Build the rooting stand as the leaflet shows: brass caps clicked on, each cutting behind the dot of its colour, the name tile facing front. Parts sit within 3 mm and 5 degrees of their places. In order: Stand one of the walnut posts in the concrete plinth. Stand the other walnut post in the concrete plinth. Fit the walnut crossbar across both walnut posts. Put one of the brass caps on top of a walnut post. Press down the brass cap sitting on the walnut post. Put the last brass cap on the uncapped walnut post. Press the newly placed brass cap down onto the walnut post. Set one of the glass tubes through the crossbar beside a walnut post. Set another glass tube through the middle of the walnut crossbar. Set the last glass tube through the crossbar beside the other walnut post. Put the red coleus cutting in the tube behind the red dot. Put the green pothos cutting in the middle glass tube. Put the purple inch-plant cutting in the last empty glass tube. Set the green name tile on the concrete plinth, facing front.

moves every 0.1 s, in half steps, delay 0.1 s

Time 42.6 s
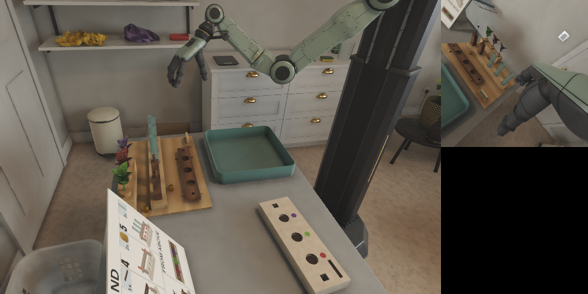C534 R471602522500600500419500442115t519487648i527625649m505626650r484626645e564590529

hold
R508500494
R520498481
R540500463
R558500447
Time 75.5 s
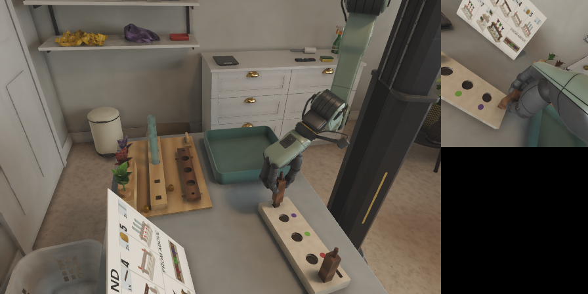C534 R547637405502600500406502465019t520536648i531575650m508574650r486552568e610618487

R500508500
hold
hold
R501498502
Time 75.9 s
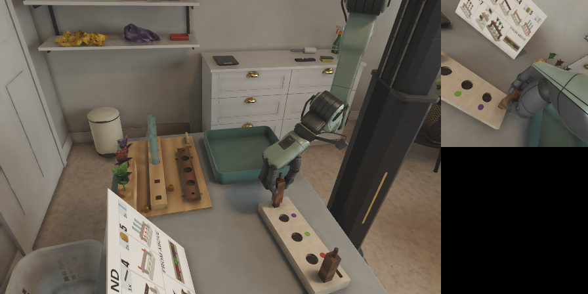C534 R546637405502600500406502466019t520536648i531575650m508574650r486552568e610618487

R501492502
R500492500
hold
hold
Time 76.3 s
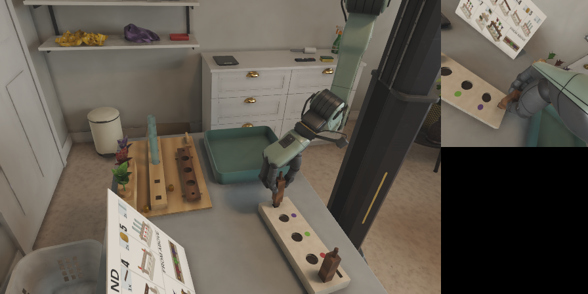C534 R547636406503600500406503466019t520536648i531575650m508574650r486552568e610618486

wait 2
R500502500500498500500t501514496
R499506498502498499500
R499510498
R500510500
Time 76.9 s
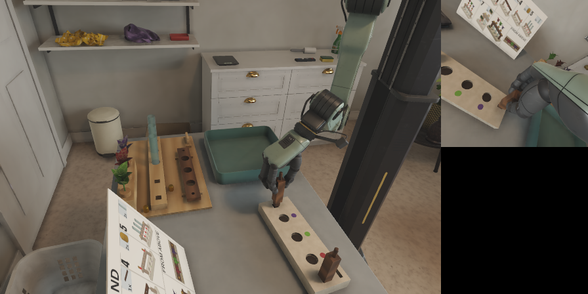C534 R546637405503600501406503465019t520536648i531575650m508574650r486552568e609618486

hold
R501506502
hold
hold
R503498501
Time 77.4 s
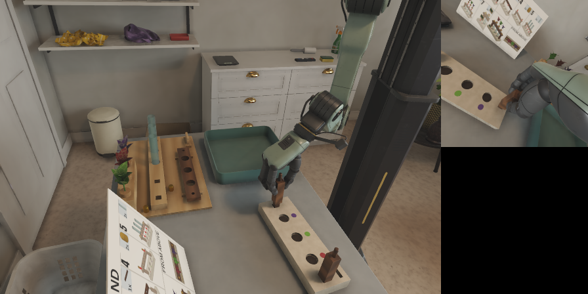C534 R546637405503600501406503465019t520536648i531575650m508574650r486552568e610618486

R503492501
R500492500
hold
hold
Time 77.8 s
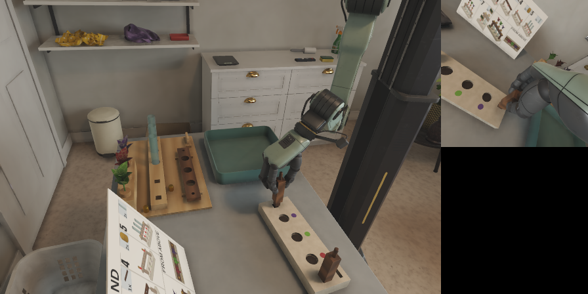C534 R547636405503600501406503465019t520536648i531575650m508574650r486552568e609618486

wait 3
R502500499499500503500
R502500499500500504500m499491496
R503500501500500504500
R503502501498498505500
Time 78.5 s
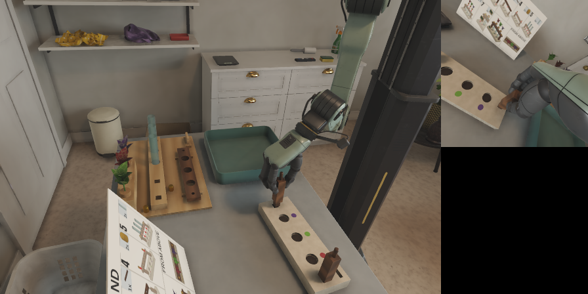C534 R547636405500600501406501465019t520536648i531575650m508574650r486552568e610618487

R503504501498498505500
R502508499t502515496i499492498
R500512500
R500508500
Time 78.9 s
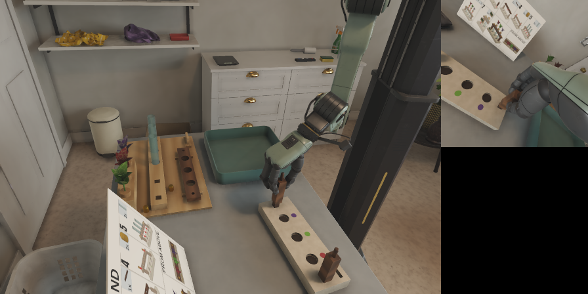C534 R547638405498600500407498464019t520536648i531575650m507574649r486552568e611618489

hold
hold
R500510500t501514497i499493498m500492497
R500520500
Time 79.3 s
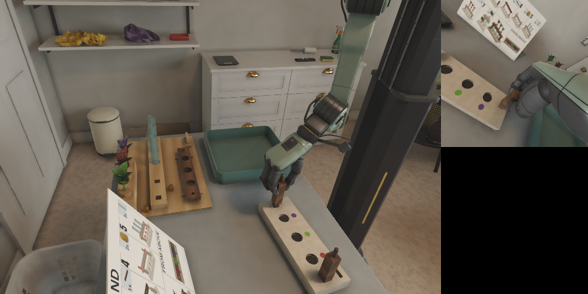C534 R547638405498600500407498464019t520536648i531575650m507573649r486552568e611618489

R501520502
R500514500
R500508500t500512497i499494498m500493497
Rt501511497m500494497
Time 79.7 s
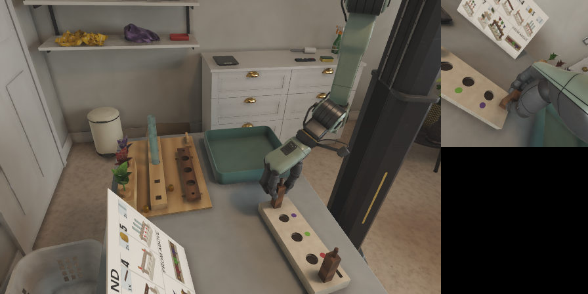C534 R547642405498600500407498464019t520536649i531574650m508573650r486552568e612618490

Rt501510497i499495498
hold
Rt501512497
Rt501515496i499493498m499492497
Rt501517496i499492498m499491497
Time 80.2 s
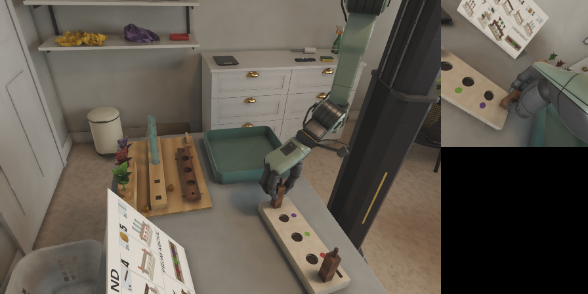C534 R547642405498600500407498464019t520536648i531574649m508574649r486552568e612618491

hold
Rt501513497i499494498m500493497
R500502500t501504499i500498499m500497499
R500500500t500499500i500500499m500500499
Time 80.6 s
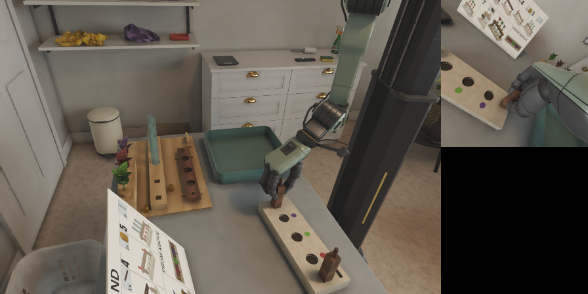C534 R547642405498600500407498464019t520536649i531575650m508574650r486552568e612618491

Rt500499500i500501500m500501500
R500498500t500499500
R500484500t500499500i500501500m500501500
R500468500t500497500i500503500m500503500
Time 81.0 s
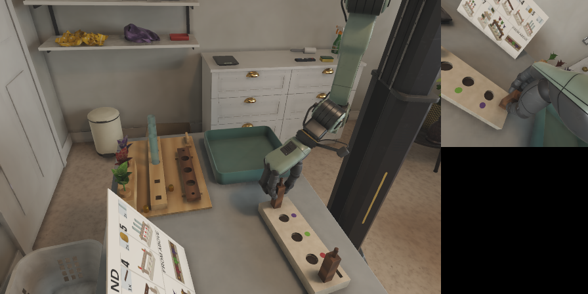C534 R547642405498600500407498464023t520534649i531576650m508575650r486552568e612618490

R500458500t500493500i500507500m500509500r500499503
R498454501t500490500i500511500m500511500r500499506
R489450505500502500500t500489500i500512500m500513500r500499506
R475452512t500489500i500512500m500512500r500499507
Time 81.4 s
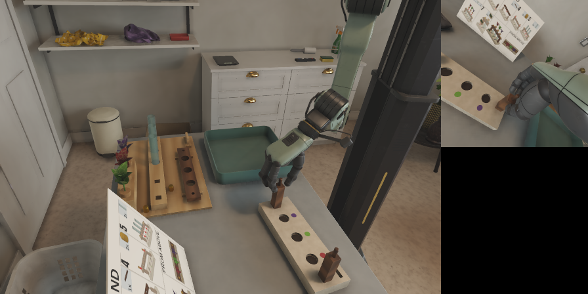C534 R547632405498600500407498464040t519526649i531585650m508585650r487551572e609618486

R449462527502502499500t500493500r500499506
R426472541502504499500r500498505
R416486546
R414498547500504500500
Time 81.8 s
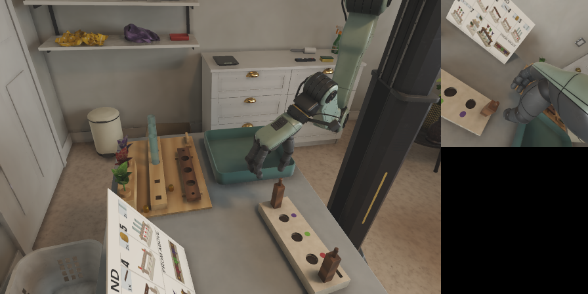C534 R532624414499600500406499466058t519517649i531594650m508595650r487548579e605618481

R415506549500506500500
R415510549
R414518547501504502500
R414522547501506502500
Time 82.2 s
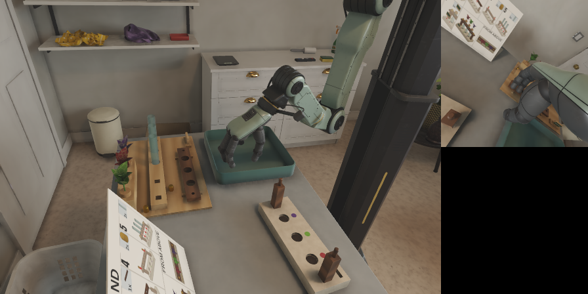C534 R512626425500600500405500470058t519517649i531594650m508595650r487548579e599617479

R416526546500506500500
R417528545500506500500
R419534544
R419538544499504503500
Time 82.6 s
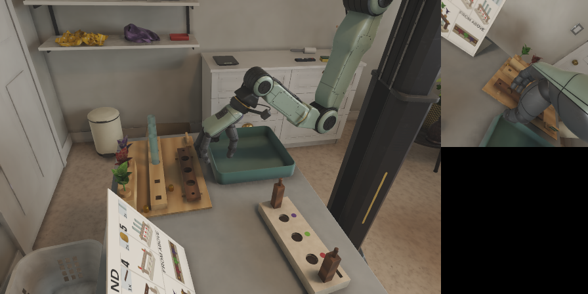C534 R494633436501600500404501473058t519517649i531594650m508595650r487548579e591616478

R423544542499506503500
R427552538
R438558533501504502500
R454558525
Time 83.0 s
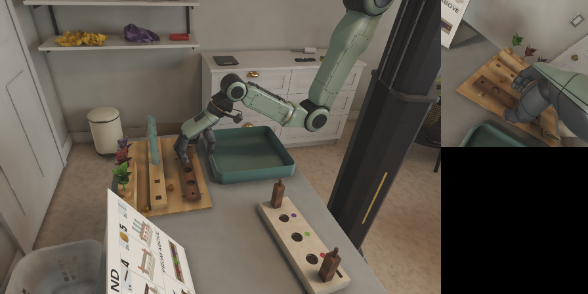C534 R478644445501600500403501476058t519517649i531594650m508595650r487548579e583615479

R473548513
R491534504
R500518500
hold
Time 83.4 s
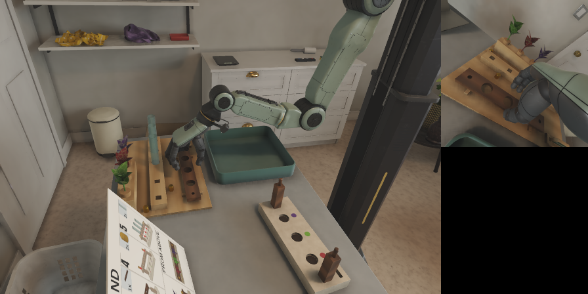C534 R474651447501600500403501477058t519517649i531594650m508595650r487548579e583615479

hold
hold
hold
R500514500
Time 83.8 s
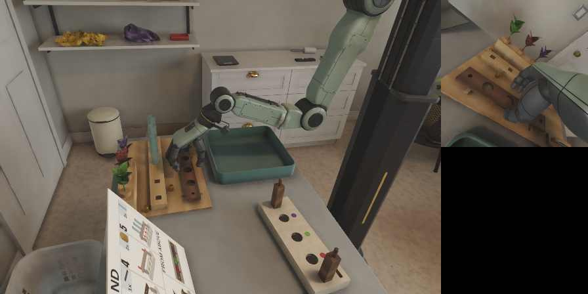C534 R474652447500600500403500477058t519517649i531594650m508595650r487548579e583615479

R501528502
R501530502
R500524500501500502500
R500514500
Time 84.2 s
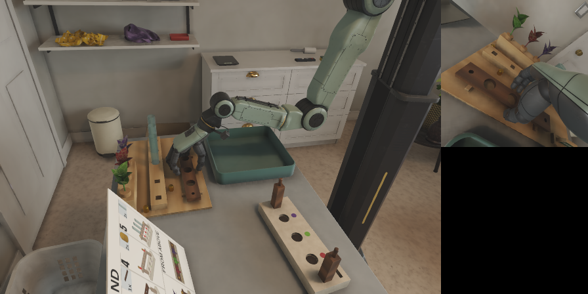C534 R474658447500600500403500477058t519517649i531594650m508595650r487548579e585615480

hold
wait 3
Rt500505500i500497500m500497500
Rt500507500i500493500m500493500
Ri500490500m500490500
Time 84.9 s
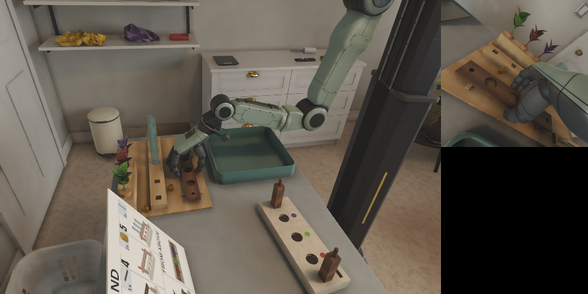C534 R474658447500600500403500477052t519521649i531592650m508592650r487548579e585615480

Rt500505500i500496500m500495500
Rt500504500i500496500m500495500
Rt500504499i500499500m500499499
Rt501514497i499493499m500494498r500500497
Rt502524494i499489497m500489496r500500496
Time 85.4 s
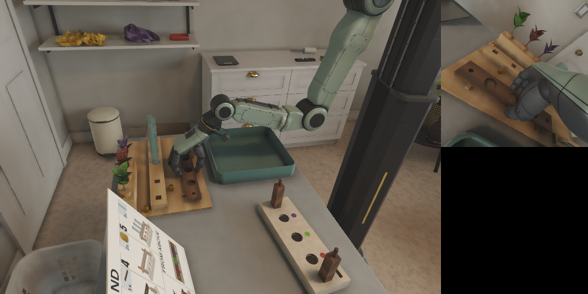C534 R474658447500600500403500477043t519524649i531586650m508587650r487548579e585615480

Rt502524494i499488497
Ri499487498m500488497r500500497
Rt502522495i498488498r500500497
Rt502521495r500500497
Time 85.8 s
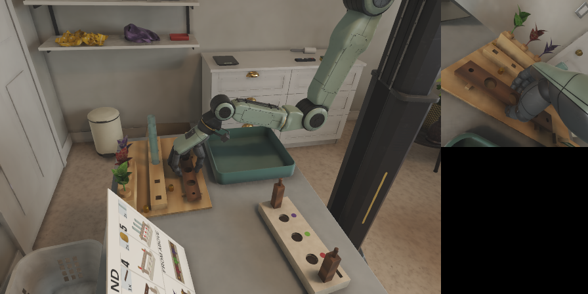C534 R474658447500600500403500477040t520526648i531585650m509586649r487548575e585615480

Rt501520496i499489498m499489497r500501497
R500492500t501518496i499491498m499491497r500501497
R500478500t501516497m499492498r500501497
R504458498t501515497i499492498r500501497
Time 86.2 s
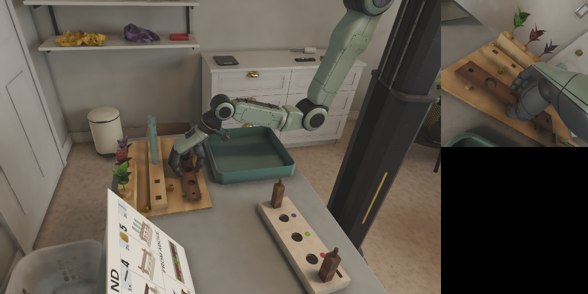C534 R474657447500600500403500477041t519526648i531585650m508586650r487549571e585615480

R512436492m500493498
R523426480500498500500t501514497i499493498r500501498
R539426465i499493499r500502499
R553432454499498498500
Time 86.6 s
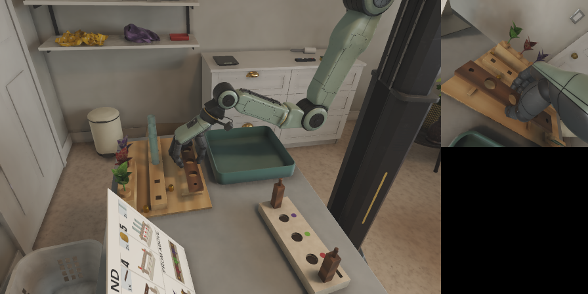C534 R479641443499600500403499476041t519525648i530585650m508586650r487551568e585615478

R563440447
R568452444501496497500t501515497m500492498
R571460440
R574464437
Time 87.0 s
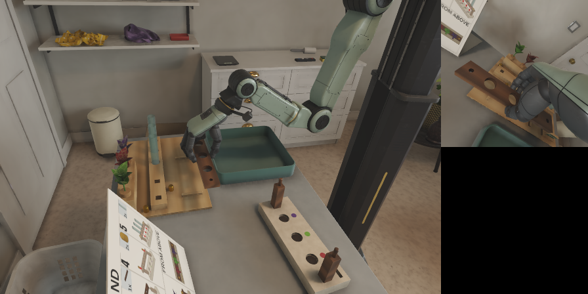C534 R492631432499600500403499474041t520525648i530585650m508586650r487552568e589616476

R576470436499496498500
R577476435
R577478435
R577480435501496497500t501514498m499493498
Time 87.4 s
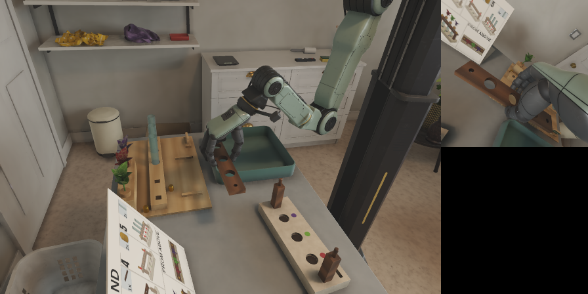C534 R511623416499600500404499473041t520525648i530585650m508586650r487552568e593616473

R577484435
R579486434499496498500
R579490434m500493498
R579492434499498498500
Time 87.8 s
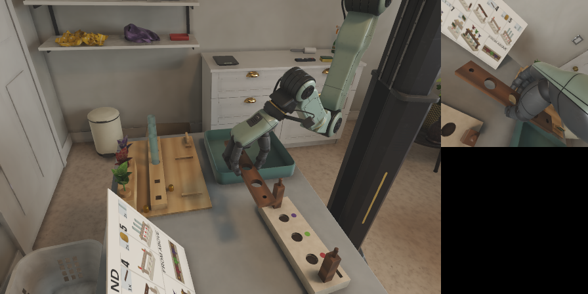C534 R528620401499600500404499470041t519525649i530585650m508586650r487552568e597616469

R578494432499496498500t501513498m500494498
R576498433t501512498i500494499
R577502435
R574506437499498498500
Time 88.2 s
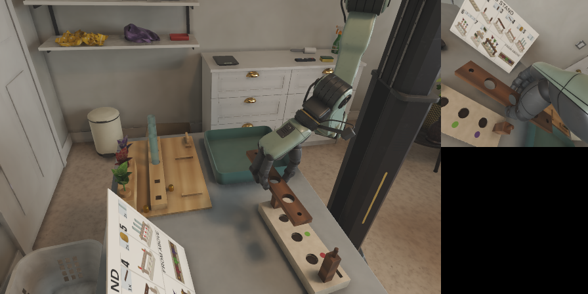C534 R543620388499600500405499469041t519525649i531585650m508585650r487552568e600615463

R570512443
R554516456499498498500
R530518474
R511516490
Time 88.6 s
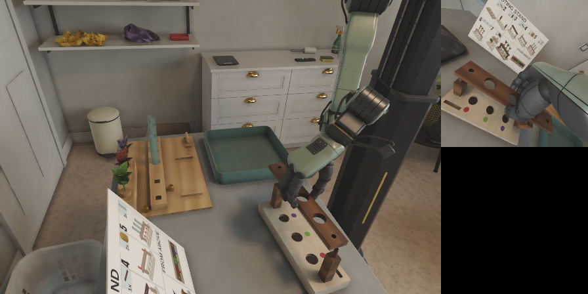C534 R556623376499600500405499468041t520525649i531585650m508585650r487552568e602614459

R504508498
hold
hold
hold
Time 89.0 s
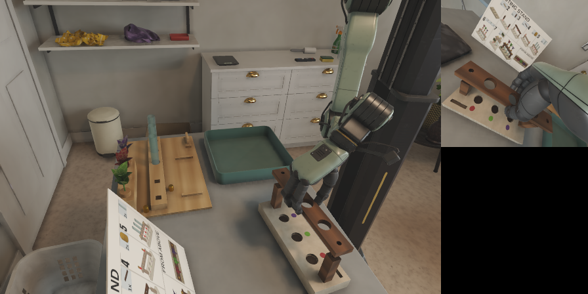C534 R557625376500600500405500468041t520525649i531585650m508585650r487552568e603614459

hold
R500504500500498500500
R500510500
R500512500500498500500
R500510500
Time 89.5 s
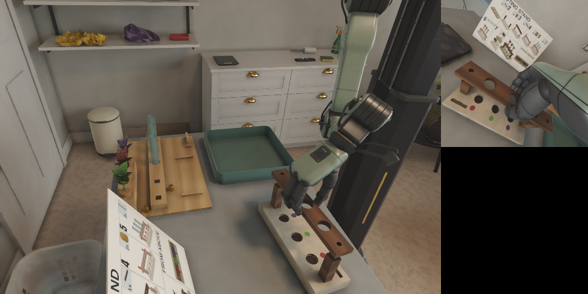C534 R557626376500600500406500467041t520525649i531585650m508585650r487552568e603615460

hold
hold
R500500500
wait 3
R500506500
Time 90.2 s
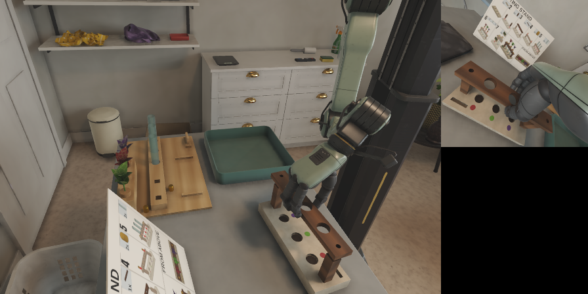C534 R557627376500600500406500466041t520525649i531585650m508585650r487552568e603615461

R501514502
R501520502
R500524500
R500520500
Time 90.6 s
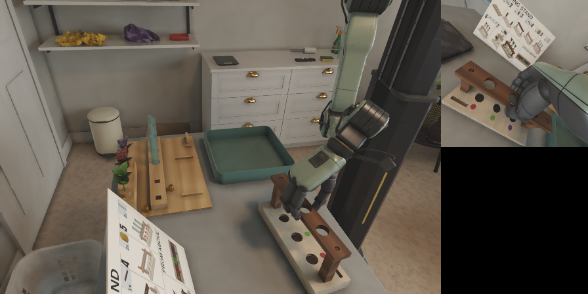C534 R557631376500600500406500466041t520525649i531585650m508585650r487552568e604615463

R500512500
hold
hold
hold
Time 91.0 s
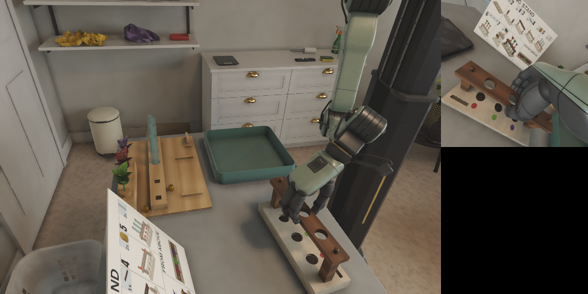C534 R557633376500600500406500466041t520525649i531585650m508585650r487552568e604616464

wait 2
Rt500506499i500497499m500497499
R500498500t500499500i500499500m500499500
Ri500501500m500501500
R500498500
R500490500t500500499i500502500m500501500
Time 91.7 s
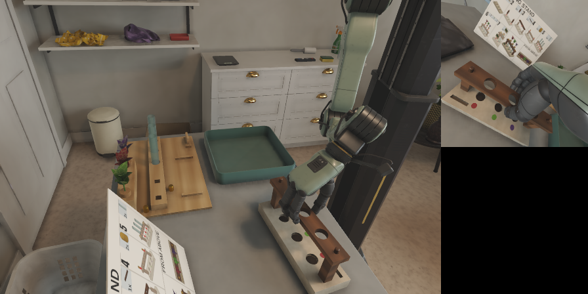C534 R557633376500600500406500466044t520523649i531587650m508587650r487552568e604616464

R500480500t500499500m500501500
R500474500t500495500i500505500m500505500r500500501
R500474500t500492500i500508500m500509500r500498505
R500484500i500508500m500509500r500497508
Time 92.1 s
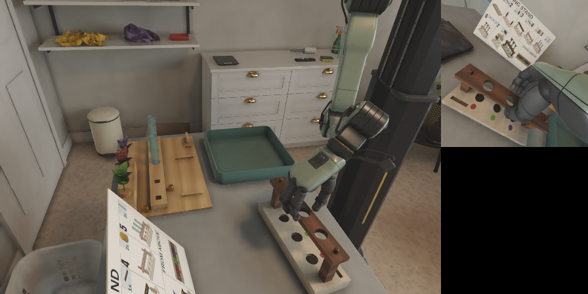C534 R557628376500600500406500466050t519521649i531590650m508590650r487552568e603615461

Rt500496500m500505500r500497508
Rr500499506
Rr500500504
hold
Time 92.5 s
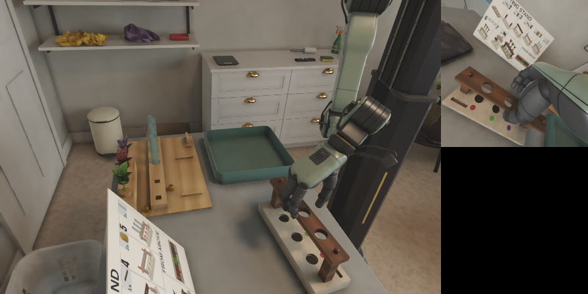C534 R557627376500600500406500466062t519515649i531596650m508597650r487549577e603615461

Rt500497501i498505501m500495498
Rt500489501i495514501m499479487
Rt500479500i494521500m499463466
Rt500477499i492518499m500463450r500499501
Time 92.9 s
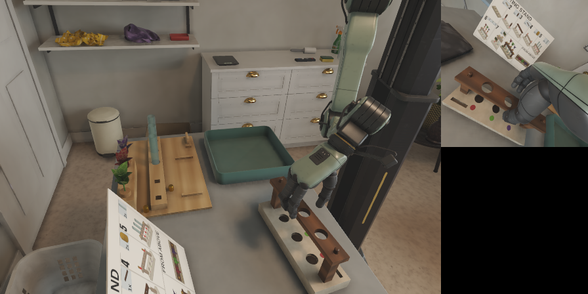C534 R557627376500600500406500466068t519505650i527610651m506574636r487549579e603615461

Rt500483498i493515497m502480457
Rt500491498m501493474
hold
Rm500499496
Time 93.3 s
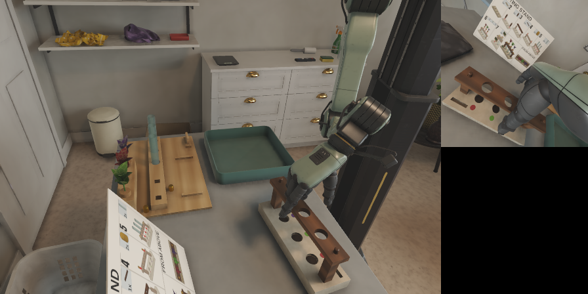C534 R557627376500600500406500466082t519488647i520624648m508553592r487548580e603615461

hold
hold
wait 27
R493486504498504501500t500506502i499494502
R478472506498510501500t500510502i499490502
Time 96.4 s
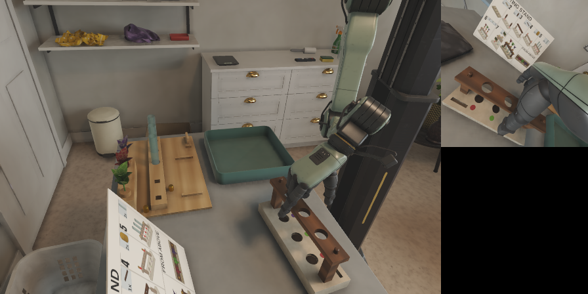C534 R557627376500600500406500467082t519487647i520625648m508553590r487548580e603615461

R448472512496516502500t500512501i500487501
R420484519495524503500t500512500i500488500
R402498524492530502500t500509499i500491499
R396508524490532503500t500509500i500491500
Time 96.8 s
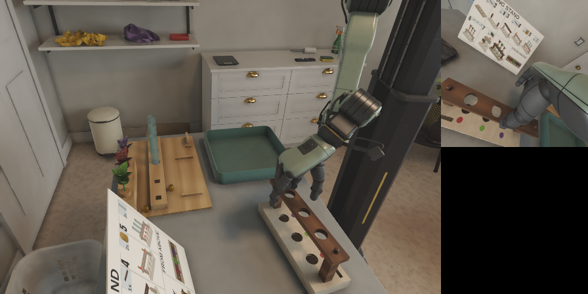C534 R541622380498600495401498485058t519503649i519608650m508553590r487548580e598614458

R399516525491534504500t500510500i500490500
R401520524492536506500t500511500i500489500
R405524524491536504500t500511500i500489500
R407526524489536505500t500510500i500489500
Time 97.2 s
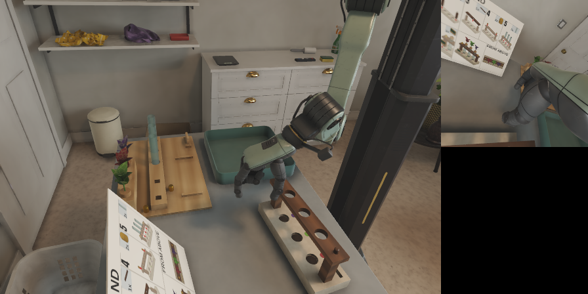C534 R521626384495599490400496508042t519514649i519597650m508553590r487548580e592612457

R409526523489536505500t500510500i500489500
R410526522489536505500t500509500i501489500
R410528520492536506500t500509500i500495500
R410530520492536506500t500509500i500495500
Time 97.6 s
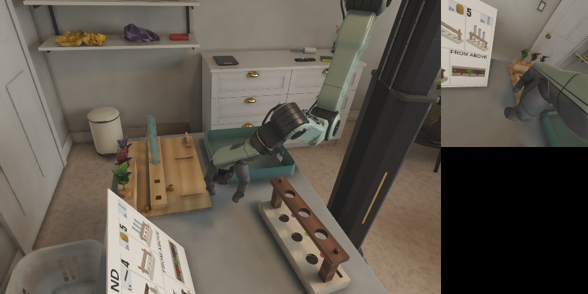C534 R500632390489598484407495535024t519525649i520584650m508553590r487548580e584610454

R410530522489536505500t500501499i500496499
R409532523489536505500t501509497i502486497m500500497r500501497
R406534522491536504500t500501500i500498500m500499500r500501500
R406536522491536504500t500503500i500499500
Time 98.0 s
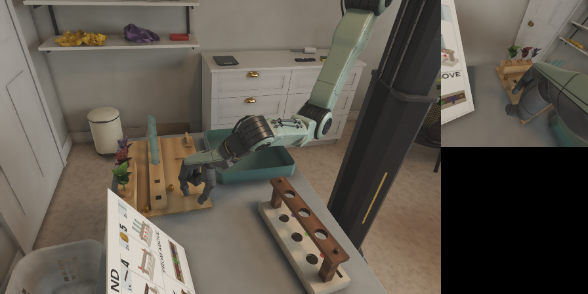C534 R479639395481597482420496560012t520533647i521575648m508553588r487549578e573604450

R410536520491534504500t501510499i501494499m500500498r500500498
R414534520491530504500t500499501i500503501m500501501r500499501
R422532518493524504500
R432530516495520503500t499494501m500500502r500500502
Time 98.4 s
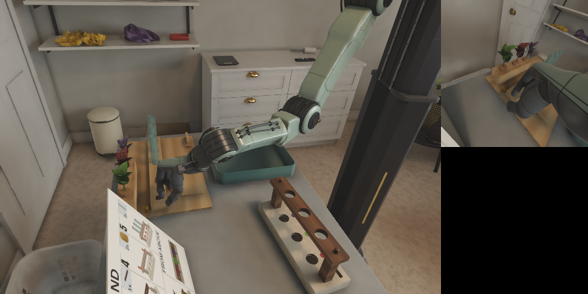C534 R457648400474595481439500579011t520535648i521577650m508553589r487548579e560595445

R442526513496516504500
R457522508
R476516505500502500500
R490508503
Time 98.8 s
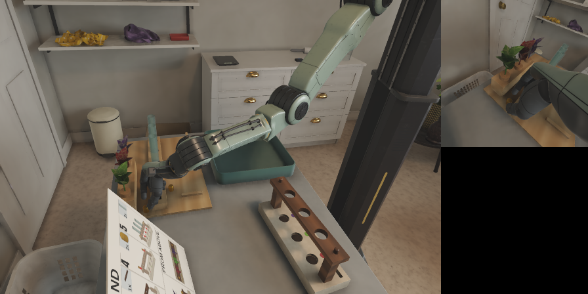C534 R447653403472594481445500583014t520533648i521579650m508553590r487549580e551587441

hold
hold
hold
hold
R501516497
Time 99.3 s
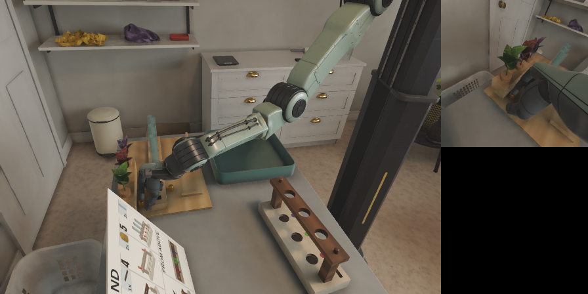C534 R446653403472594481445500583014t520533648i521579650m508553590r487549580e550586441

R502530499
R502530499
R502528499
Ri499502500
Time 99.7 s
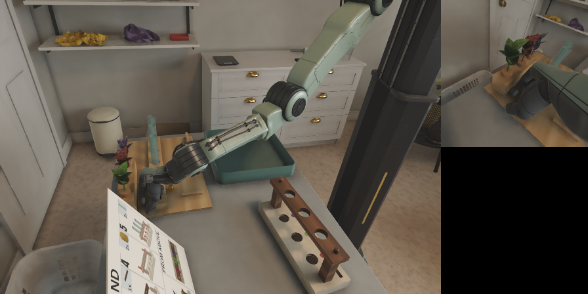C534 R447659402472594481445500583013t520533648i521578650m508552590r487549580e549584440

R498502501498500501500
R501500502
hold
hold
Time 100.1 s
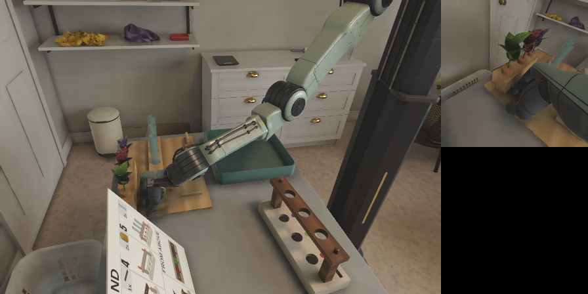C534 R447660402472594481445500583014t520533648i520579650m508552590r487549580e549585440

hold
R500488500
R500474500
R498466505
